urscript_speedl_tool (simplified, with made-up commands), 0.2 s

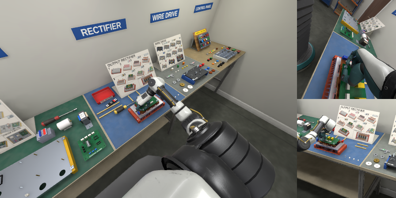R -42 618 450, -7 100 -4, -90 -8 -43, 8, tips 18 30 106, 19 61 109, 7 44 69, -10 40 61, -22 40 55. Base. Head -39 48. Camera 698, 0 75 67, 100 0 0

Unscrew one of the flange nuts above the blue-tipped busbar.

speedl(in_tool([-0.003, -0.008, -0.005, -0.03, -0.13, 1.92]), a=5)
rq_move(235)
set_thumb([-0.005, 0.012, 0.000])
set_index([-0.005, 0.010, 0.000])
set_middle([0.000, 0.000, 0.011])
set_ring([0.001, -0.001, 0.012])
set_little([-0.002, 0.000, 0.005])
set_base([0.000, 0.000, 0.00])
set_head([0.00, 0.00])
